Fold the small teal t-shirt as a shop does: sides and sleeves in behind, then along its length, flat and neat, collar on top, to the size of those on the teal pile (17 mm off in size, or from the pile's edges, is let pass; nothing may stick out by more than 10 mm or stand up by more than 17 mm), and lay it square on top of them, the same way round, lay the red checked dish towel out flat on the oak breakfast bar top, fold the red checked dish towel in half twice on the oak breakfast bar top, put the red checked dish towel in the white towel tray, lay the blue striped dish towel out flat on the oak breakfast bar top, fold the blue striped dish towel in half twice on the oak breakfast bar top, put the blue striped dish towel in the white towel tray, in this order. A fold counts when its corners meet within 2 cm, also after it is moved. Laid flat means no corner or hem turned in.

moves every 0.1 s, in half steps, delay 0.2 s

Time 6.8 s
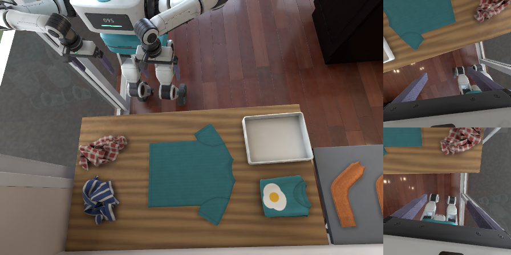C572 R379700382500600500401500512128e309644409 L454700372500600500401500512128e510644420

hold
B500500502
B501500508
B502500516
B504500524
B505500532
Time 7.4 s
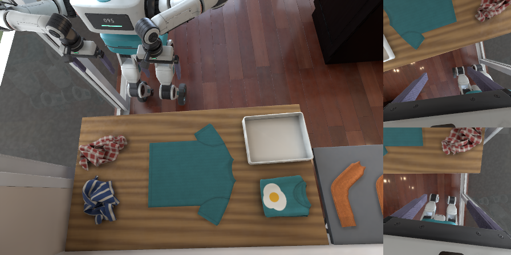C572 R380700382500600500401500510128e310644407 L456700373500600500401500510128e511644421

R502500500 L502500500 B505500540
B506500546
B507501552
L500500500 B508501558
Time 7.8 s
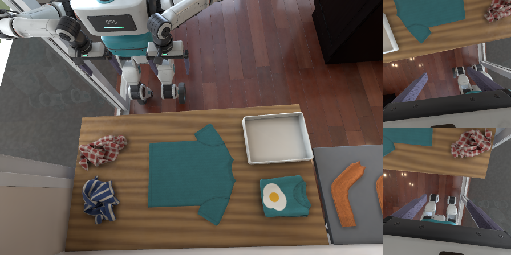C572 R392700378500600500400500498128e319644394 L468700378500600500400500497128e517644435

B509500564
L500500502 B509500569
R500500500 B509501572
B510501575
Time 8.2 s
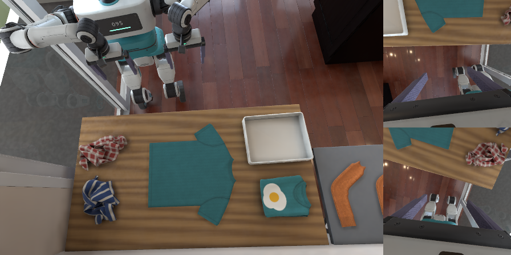C572 R408700375500600500402500481128e331644381 L483700389500600500402500481128e521644449

B511501578
L500500500 B511501580
B511501580
B511501580
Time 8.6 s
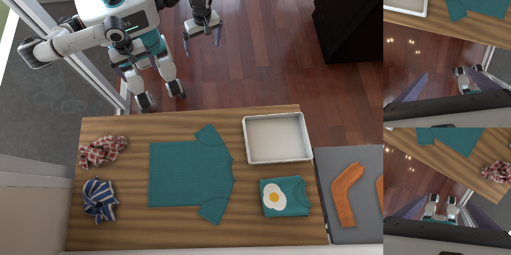C572 R431700376500600500409500458128e355644364 L501700407500600500409500458128e523644475

B510501580
B510500578
B510500576
R500500500 B510501573
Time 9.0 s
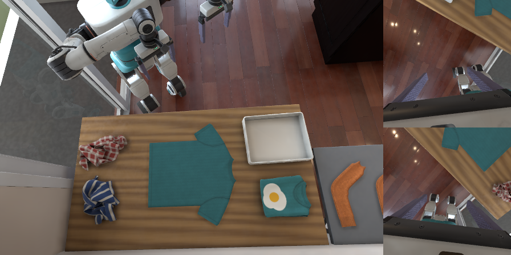C572 R457700384500600500424500435128e390644351 L515700433500600500424500435128e517644508

B509501569
B509500564
B508500559
B507501553
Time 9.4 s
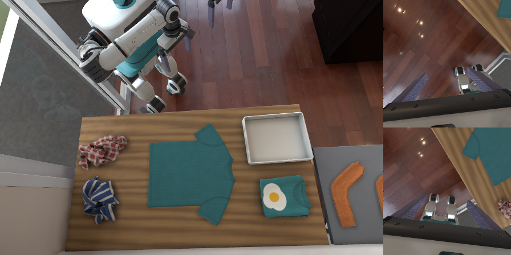C572 R473700394500600500438500421128e411644348 L521700453500600500438500421128e510644524

B506501547
R500500500 L500500500 B506500540
B505500533
R499500496 B503500525
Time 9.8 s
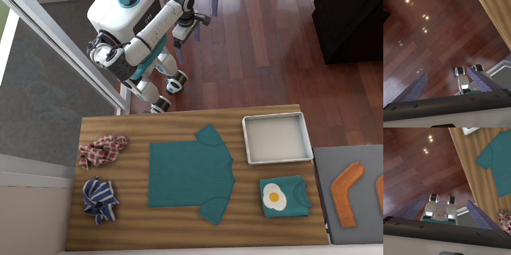C572 R484700404500600500452500413128e432644349 L522700470500600500452500412128e499644539

B502500517
L500500498 B501500509
B503500503
R500500498 B513500500
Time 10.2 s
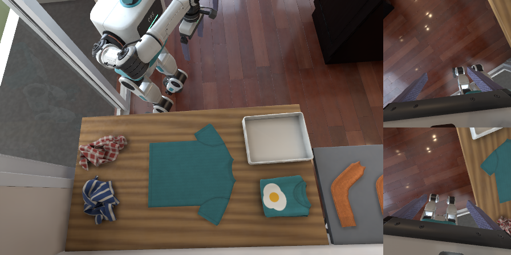C572 R489700409500600500458500409128e442644351 L522700477500600500458500409128e494644546

B527500500
B541500500
B551500500
R502502500 B556500500
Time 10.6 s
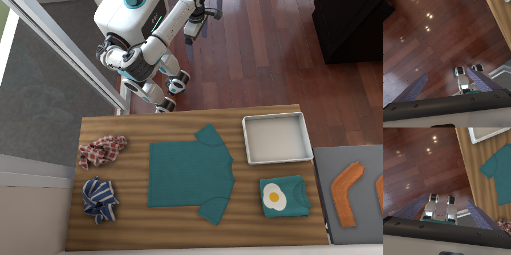C572 R496699406501600500458500409128e447644348 L529700474500600500458500409128e498644544

B557500500
B554500500
B547500501
B536500501
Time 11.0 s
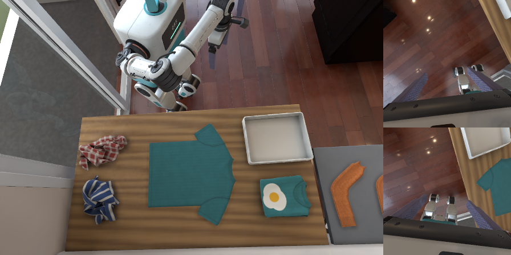C572 R519700395500600500458500409128e469644338 L552700463500600500458500409128e520644533

B522500500
hold
B501500495
B501500486
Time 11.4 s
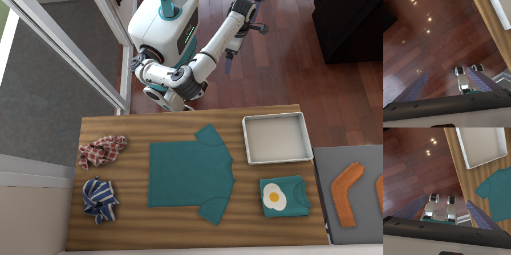C572 R532700389500600500458500409128e485644331 L565700457500600500458500409128e536644526

B504500477
B506500469
R500500498 B508500461
L500500498 B510499453
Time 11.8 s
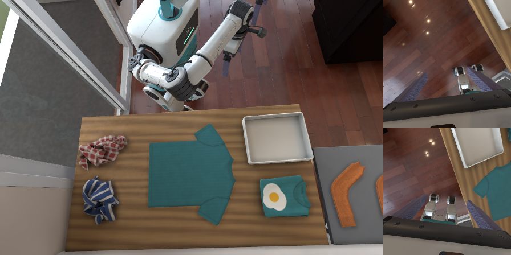C572 R529700383500600500452500412128e479644329 L567700450500600500452500412128e543644520

R500500498 B511499446
B512499440
B513500435
B514499430
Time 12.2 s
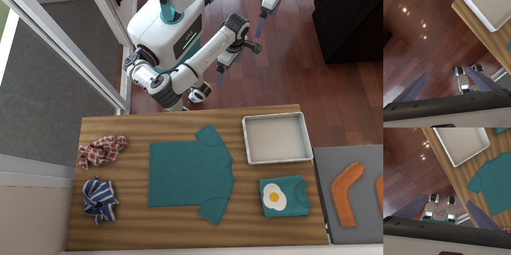C572 R525700370500600500440500420128e469644324 L571700431500600500441500420128e555644507

B514499426
B515499423
R498500498 L500498498 B515499421
B516499421
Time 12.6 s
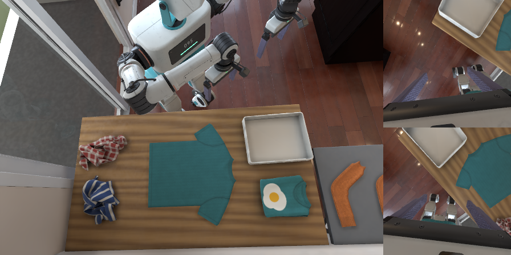C572 R512700350500600500422500437128e445644319 L572700397500600500422500437128e577644471

B516499421
B515499422
B514499424
B514499427
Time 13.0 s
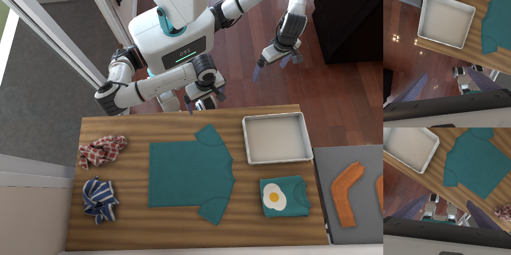C572 R496700333500600500409500458128e422644319 L566700364500600500409500458128e588644434

B514499431
B513499436
L500500502 B511499441
B510499448
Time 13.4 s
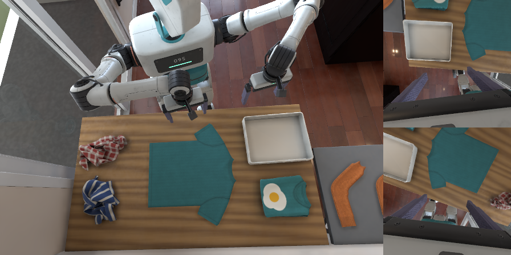C572 R478700322500600500402500479128e403644325 L553700337500600500402500479128e590644401

B509500456
R502500500 B507500463
B505500471
L500500502 B504500480
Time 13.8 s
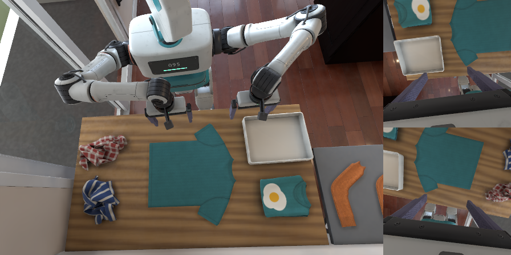C572 R466700318500600500400500492128e394644329 L542700323500600500400500491128e588644384

R502500502 B502500489
L502500502 B502500496
B506500500
B510500501
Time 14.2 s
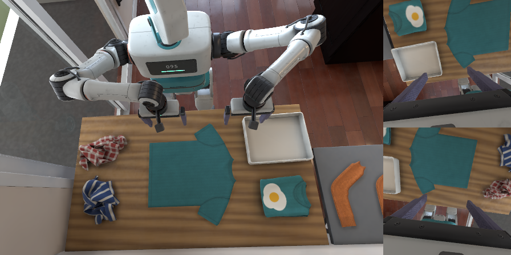C572 R462700317500600500400500497128e389644332 L538700318500600500400500497128e586644374

B508500500
hold
hold
hold
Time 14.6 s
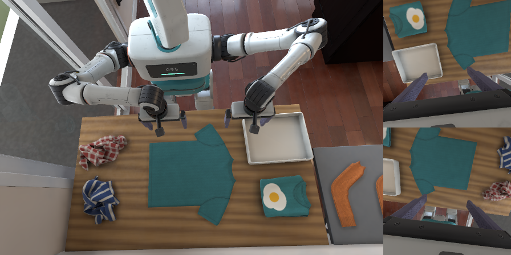C572 R462700313500600500400500497128e389644329 L538700314500600500400500497128e587644371

hold
hold
hold
hold
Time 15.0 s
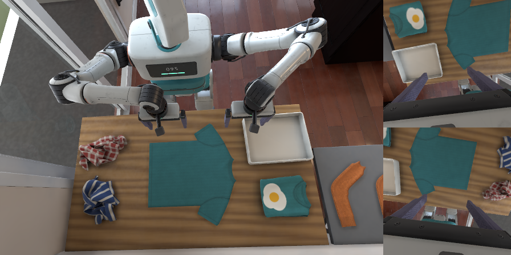C572 R462700314500600500400500497128e389644329 L538700315500600500400500497128e587644371

L502500500
L506500501500498500500
L511500502498494500500
L517502502498490500500e508502517
L523502503498486500500e509502523
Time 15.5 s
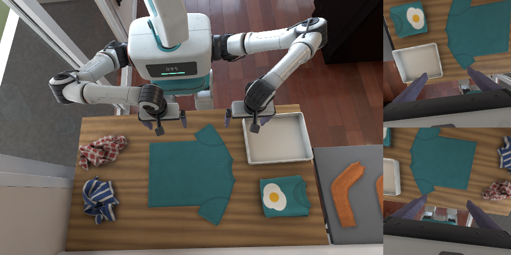C572 R462700314500600500400500497128e389644329 L539700315500600500400500496128e587644371

L530502506498482502500e512506526
L534506507497480503500e517510531
L537508508497478503500e518512535
L539510512497476505500e518518537
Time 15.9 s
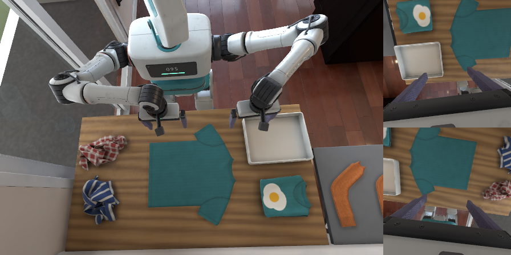C572 R462700314500600500400500497128e389644329 L544700316499600498401499486128e589645376

L539512512497472507500e521524538
L540516514498472509500e521528538
L536522515498472509500e521532540
L530526516498470511500e521538538
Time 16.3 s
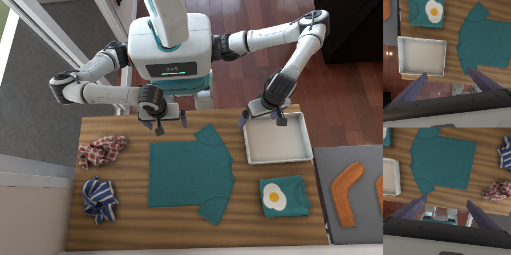C572 R462700314500600500400500497128e389644329 L552703318495600495406494467128e594650384

L524530515499470515500e520544534
L515536513502472516500e521550530
L507540511502474518500e518554525
L494544510502478518500e517560519
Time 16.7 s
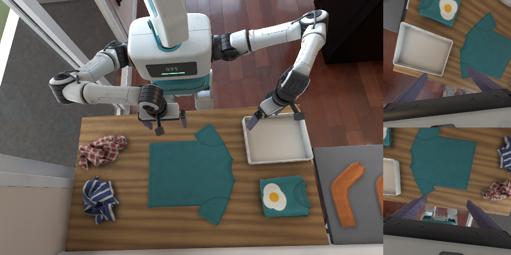C572 R462700314500600500400500497128e389644329 L559708321487599492417485447128e599659393

L481546506504480520500e514564509
L467546501505482521500e510562498
L456544497504486520500e510566492
L444540496506492519500
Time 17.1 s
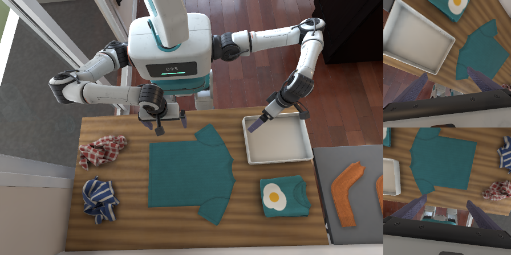C572 R462700314500600500400500497128e389644329 L557719323472596490433473431128e603676397

Re500498500 L429536493506496519500e500564465
L421534493508498517500e499554459
L415526494507502515500e493548448
L409520498507506511500e489542441
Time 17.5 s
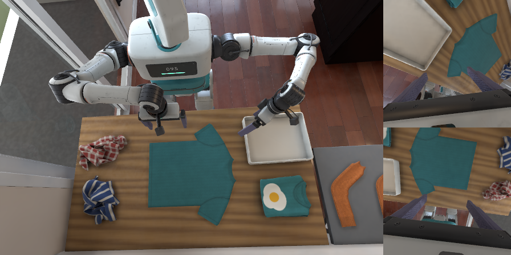C572 R462700314500600500400500497128e389644329 L545727322460591492441468426128e604688392

L406516501506508507500e486530436
L409512504505510505500e483518434
L412510509504512501500e478508429
L417510514503514497500e476500430
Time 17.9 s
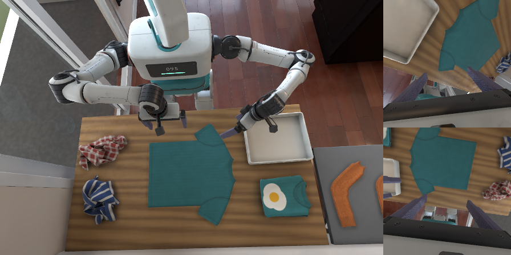C572 R462700314500600500400500497128e389643329 L525732322453588498441467427128e601697379

L424510519503514493500e475490432
L435510521500514490500e473482436
L444512525499512488500e470474439
L456514524499512486500e467468442
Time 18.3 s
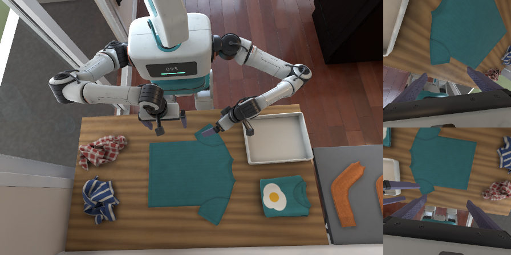C572 R462700314500600500400500497128e389644329 L507734325455589506433471432128e595697362

L466514522498512482500e467458446
L476514522498508480500e469454452
L486516520496506480500e469454462
L493518516496506480500e472458467
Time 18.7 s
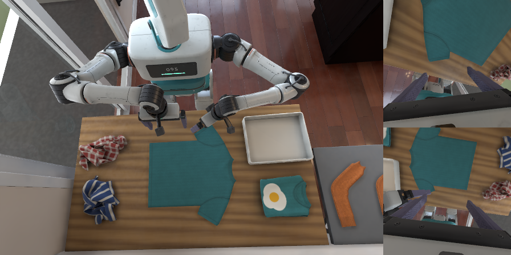C572 R462700314500600500400500497128e389644329 L497737330467594509423479439128e588690349

L499516513494506483500e472458474
L504514509494504483500e477456480
L510512506494502483500e476458483
L512512506495502485500e477464487
